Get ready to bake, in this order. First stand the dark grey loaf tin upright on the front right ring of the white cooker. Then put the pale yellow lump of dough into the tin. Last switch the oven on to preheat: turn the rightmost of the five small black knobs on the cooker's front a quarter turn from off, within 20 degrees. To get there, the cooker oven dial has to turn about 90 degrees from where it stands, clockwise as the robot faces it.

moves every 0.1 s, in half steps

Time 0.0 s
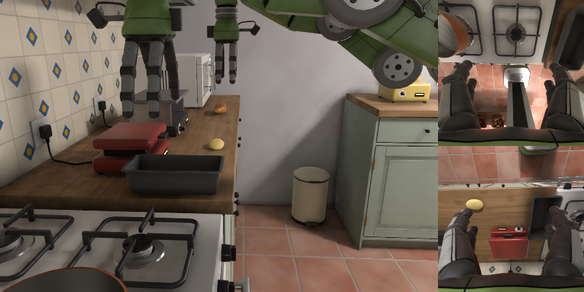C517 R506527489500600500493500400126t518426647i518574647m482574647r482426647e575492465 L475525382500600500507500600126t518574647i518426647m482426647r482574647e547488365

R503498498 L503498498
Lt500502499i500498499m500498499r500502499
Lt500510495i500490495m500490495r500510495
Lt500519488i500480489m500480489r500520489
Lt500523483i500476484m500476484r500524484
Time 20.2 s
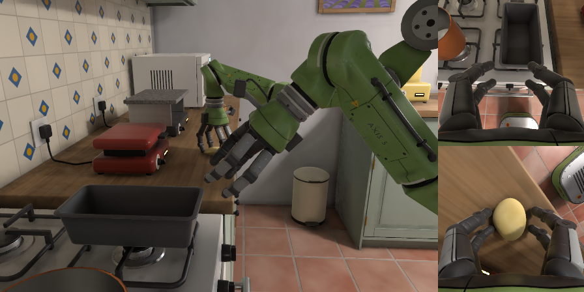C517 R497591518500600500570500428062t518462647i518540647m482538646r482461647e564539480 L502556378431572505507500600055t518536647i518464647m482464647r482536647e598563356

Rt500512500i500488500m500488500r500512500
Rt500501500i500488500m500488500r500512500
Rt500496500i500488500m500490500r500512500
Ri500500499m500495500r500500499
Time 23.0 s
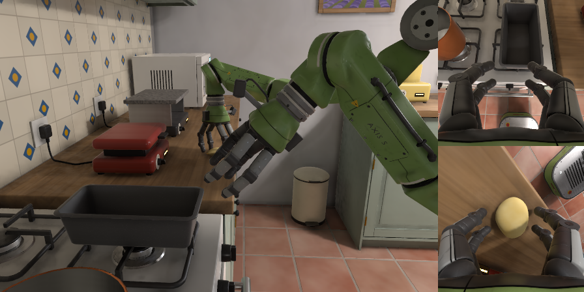C517 R498591517502600491569492428080t518452647i518547646m482548647r482452646e563536483 L502556378431572505507500600055t518536647i518464647m482464647r482536647e598563356

Ri500501500
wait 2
R506498494500496500500t500506500i500494500m500494500r500506500
R509498492500492500500t500512500i500488500m500489500r500512500
Ri500488500m500488500r500513500
R504498495t500511500i500488500m500488500r500512500
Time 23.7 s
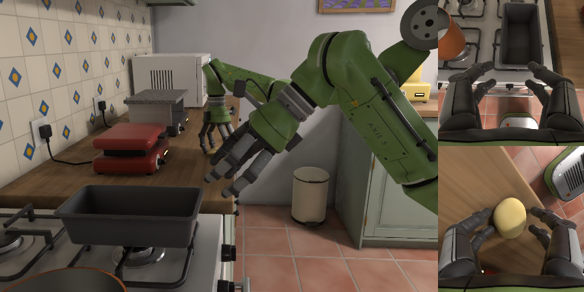C517 R499591516502600491572492431061t518461647i518538647m482539647r482461646e564537482 L502556378431572505507500600055t518536647i518464647m482464647r482536647e598563356

Rt500512500i500488500m500488500r500512500
Rt500512500i500488500m500488500r500512500
Rt500501500i500498500m500499500r500501500
Rt500503499i500491498m500496499r500504499
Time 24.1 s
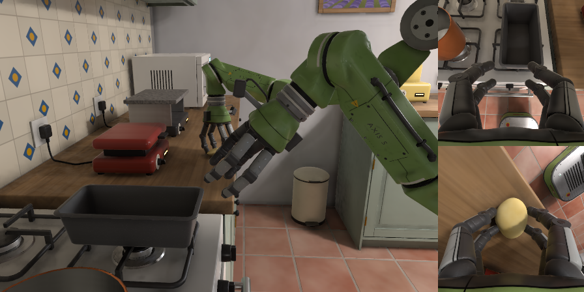C517 R499590516502600491572492431049t518469648i518533647m482530647r482469647e564536482 L502556378431572505507500600055t518536647i518464647m482464647r482536647e598563356

Rt500504498i500489497m500494498r500506498
hold
Rt500505498i500492498m500496499
Rt500505499
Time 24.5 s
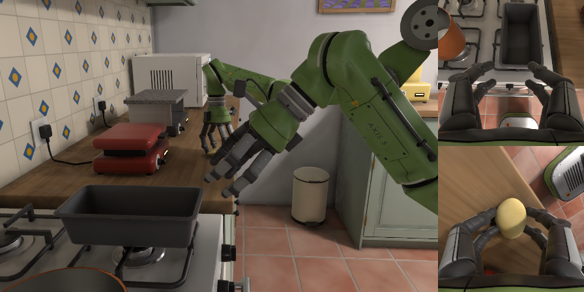C517 R499591516502600491572492431046t519469646i518531646m482528646r482470646e564537482 L502556378431572505507500600055t518536647i518464647m482464647r482536647e598563356

Rr500506499
hold
hold
R502478499 L534506492502500511500
R501456497 L568514486502500520500
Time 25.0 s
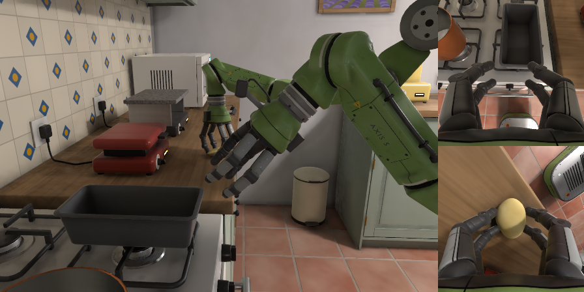C517 R499589516502600490572492431042t519471646i518529646m482527646r482472646e564536482 L504556378429571505507500600055t518536647i518464647m482464647r482536647e602565355

R504434495500496500500t500506499i500492499m500493499r500507499 L586532489502500527500
R505420493501492502500t500505499i500494500m500493499r500506499 L584550497501500530500
R499412482502490503500t500505500i500495500r500506499 L569568511503500529500
R492410466502488503500t500501502i500500502m500500502r500500502 L550582522503500529500
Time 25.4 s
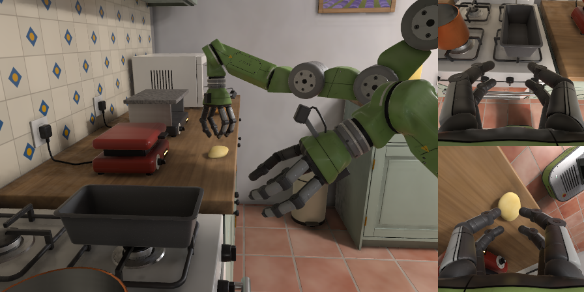C517 R499574514501600491575493434028t519477645i518521645m482520645r482479645e563528482 L521566378417555505506500600055t518536647i518464647m482464647r482536647e630571341

R492440466501490502500t500499501i500500501m500500501r500500501e495454484 L525564520501500522500
Rt500504499i500494499m500494499r500506499e498474492
R500498496t500501500i500501500m500501500r500499500 L501504502
Ri500502501r500498501
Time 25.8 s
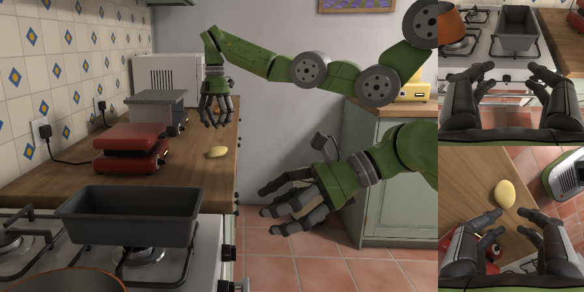C517 R497566510501600492578494438023t519479646i518518645m482518645r482482645e563522480 L523574381412547506506500600055t518536647i518464647m482464647r482536647e636570332

hold
Rm500502501
hold
hold
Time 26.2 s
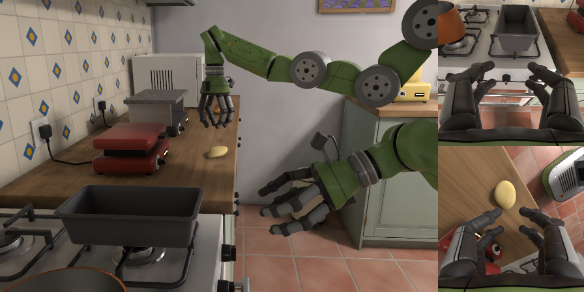C517 R498566510501600492578494438028t519478647i518522647m482522647r482478647e563522480 L524574381412547506506500600055t518536647i518464647m482464647r482536647e636570332

R503506501503500501500t500494500i500506500m500506500r500494500
R504514507504498500500t500489500i500512500m500511500r500488500
R506520510504498500500t500484500i500516500m500516500r500484500
R507522512505498501500t500483500i500518500m500518500r500482500
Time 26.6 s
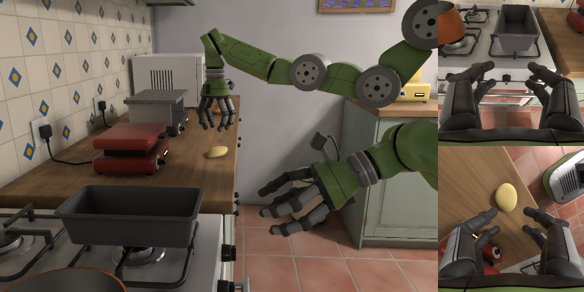C517 R498569512501600494578496438048t519468647i518531647m482531647r482469647e563524480 L523574381412547506506500600055t518536647i518464647m482464647r482536647e636570332

R509526511508496502500t500487500i500514500m500514500r500486500
R507524512507496500500
R506520510507498500500
R505520509
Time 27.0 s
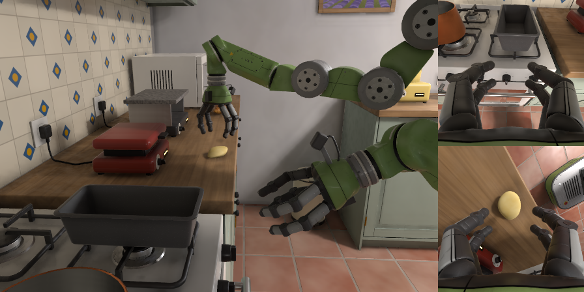C517 R499574515500600499580499440074t519455647i518545647m482545647r482455647e565529479 L523574381412547506506500600055t518536647i518464647m482464647r482536647e636570332

R504528502503498501500
R503534501
R502540499
R503544498
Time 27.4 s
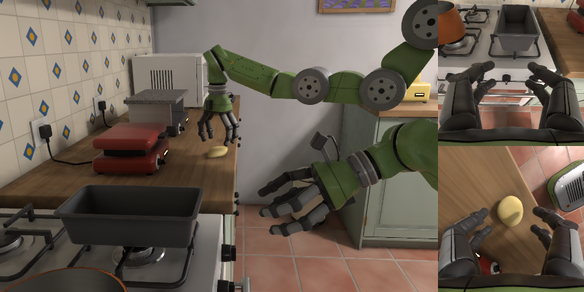C517 R499582516500600500580500440074t519455647i518545647m482545647r482455647e566533479 L523574381412547506506500600055t518536647i518464647m482464647r482536647e636570332

R502542496
R502538496
R502528499
R502522499
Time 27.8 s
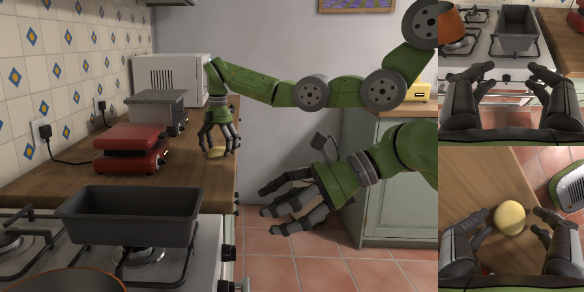C517 R499590515500600500580500440074t519455647i518545647m482545647r482455647e566538478 L523574381412547506506500600055t518536647i518464647m482464647r482536647e636570332

R502512499
hold
hold
Rt500506500i500495500m500495500r500506500
